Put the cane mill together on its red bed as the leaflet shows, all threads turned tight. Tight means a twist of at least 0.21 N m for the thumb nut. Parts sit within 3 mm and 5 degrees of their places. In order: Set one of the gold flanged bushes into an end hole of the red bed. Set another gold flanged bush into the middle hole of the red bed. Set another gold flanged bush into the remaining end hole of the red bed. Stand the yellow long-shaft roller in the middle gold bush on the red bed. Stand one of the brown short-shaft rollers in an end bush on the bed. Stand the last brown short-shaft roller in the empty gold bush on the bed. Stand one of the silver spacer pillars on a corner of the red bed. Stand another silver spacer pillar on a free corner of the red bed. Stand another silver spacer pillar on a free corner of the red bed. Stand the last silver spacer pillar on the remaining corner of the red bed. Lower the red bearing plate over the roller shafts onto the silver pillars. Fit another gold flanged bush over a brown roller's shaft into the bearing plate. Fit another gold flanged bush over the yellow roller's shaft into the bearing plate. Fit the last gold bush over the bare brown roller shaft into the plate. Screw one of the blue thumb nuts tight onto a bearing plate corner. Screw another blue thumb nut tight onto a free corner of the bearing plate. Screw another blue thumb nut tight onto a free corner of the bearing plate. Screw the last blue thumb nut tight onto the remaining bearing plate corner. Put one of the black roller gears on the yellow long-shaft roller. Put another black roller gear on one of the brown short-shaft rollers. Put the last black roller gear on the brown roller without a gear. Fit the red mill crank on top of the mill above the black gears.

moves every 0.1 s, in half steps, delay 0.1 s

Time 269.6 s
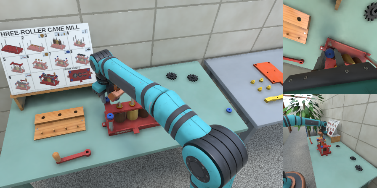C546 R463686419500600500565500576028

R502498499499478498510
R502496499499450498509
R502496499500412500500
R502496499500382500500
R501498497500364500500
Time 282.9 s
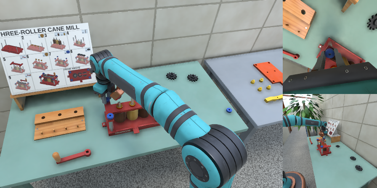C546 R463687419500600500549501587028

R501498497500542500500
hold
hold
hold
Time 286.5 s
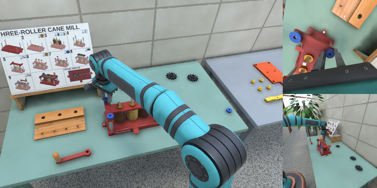C546 R462687419500600500418500557029

R502498499500546500500
R502498499500544500500
R501498499500544500500
R501498499500544500500
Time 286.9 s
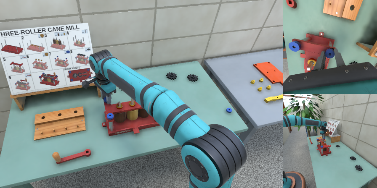C546 R462687419500600500436500577029

R501498498500544500500
R501498498500544500500
R501498498500544500500
R503498499500544500500
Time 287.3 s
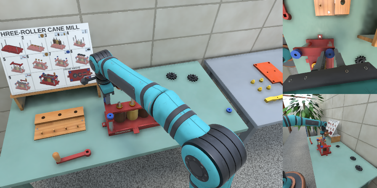C546 R462687419500600500457500590029

R503498499500544500500
R503498499500546500500
R502498499500544500500
R500498498500488500500
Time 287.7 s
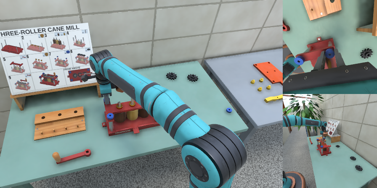C546 R462687419500600500480500598029

R500498498
hold
R500498498500490500500
hold
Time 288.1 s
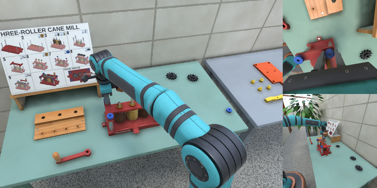C546 R462687419500600499473500596028

R501498498500502500500
R501498498500512500500
R501498498500518500500
hold
R500498498500512500500
hold
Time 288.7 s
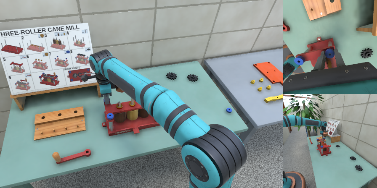C546 R462687419500600500478500598028

hold
hold
R502498498500504500512
hold
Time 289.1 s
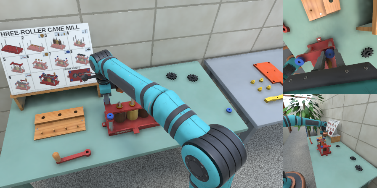C546 R462687419500600500480500598028

hold
hold
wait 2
R500472498
R502444498500498500500
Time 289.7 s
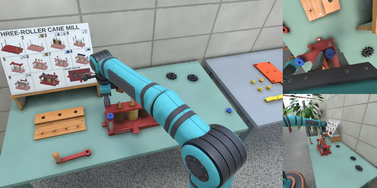C546 R463687419500600499481501598040

R513418498500494500500
R528408501500488500506
R551418502500482500500
R575432504500478500500
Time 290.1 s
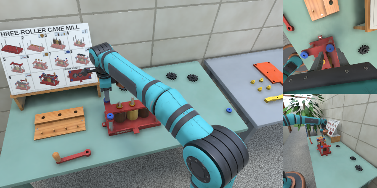C546 R464676419500600499478501598046

R603452507500472500500
R628468509500466500500
R651486509500456500500
R664500509502448501500
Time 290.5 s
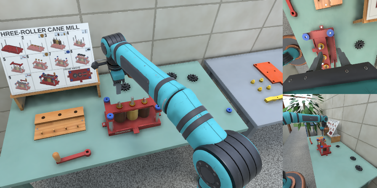C546 R479667421500600499464501593046

R673514511502440501500
R677520510501436498500
R677526512501432498500
R676526511501430498500
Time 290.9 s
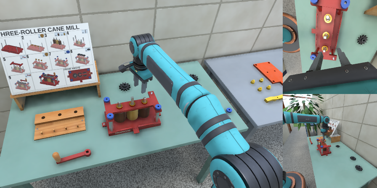C546 R506669423499600499437500578046

R675528512501426499500
R675528510502424499500
R676528512502424499500
R677528511502424499500
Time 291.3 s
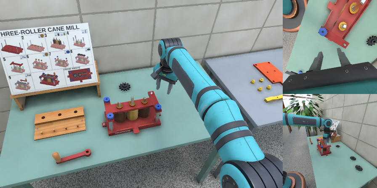C546 R534673425499600499411499546046

R677528512501424497500
R675528512501424498500
R676528510502426498500
R677528511502428498500
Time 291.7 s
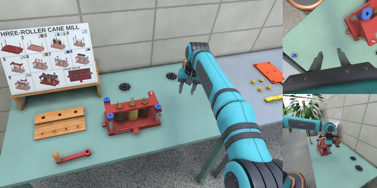C546 R563678427499600499400499505046

R676528511500430498500
R674532512500434498500
R670538513500440498500
R664546510501446498500
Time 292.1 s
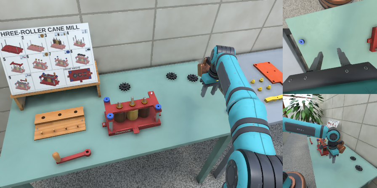C546 R591683429499600500406499466046

R650558509501454498500
R631568506501460498500
R606580506501468498500
R583586505501474498500
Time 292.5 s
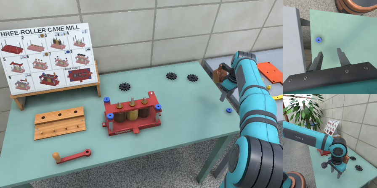C546 R616692431499600500419499442046

R556586504
R534576500498490499500
R515552498
hold
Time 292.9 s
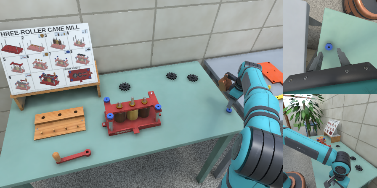C546 R627706432499600500426499433046

R500506497501500499500
hold
hold
hold
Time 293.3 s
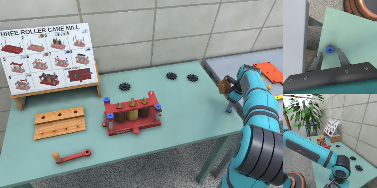C546 R628709432500600500427500432046

R501510499501496501500
R500520500501492501500
R499532499501490501500
R499534499
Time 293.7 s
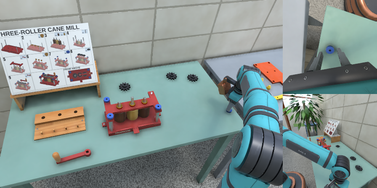C546 R628711432500600500428500431046

R500528497500496500500
R500520497
hold
hold
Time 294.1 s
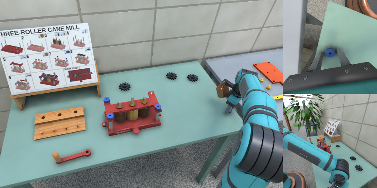C546 R628716432499600500430500428046

hold
R500496497501500499460
R500496497501500499460
R500498497500500500460
hold
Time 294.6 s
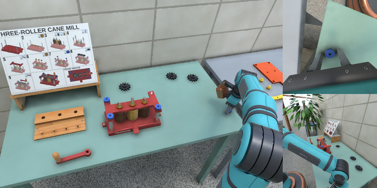C546 R628717432500600500430500428046

R500498500
R500496500500500500460
R499496499500500500490
R500496497500500500490
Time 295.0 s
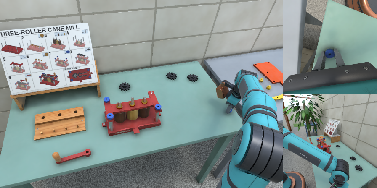C546 R628717432500600500430500428028

R500498497500500500490
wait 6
R499496496
hold
hold
R493472498501494499500
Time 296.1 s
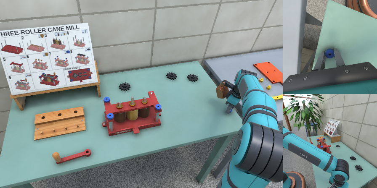C546 R628717432500600500430500428028

R483446500500486500500
R458422499500470500500
R431414499500456500500
R398416500500438500500
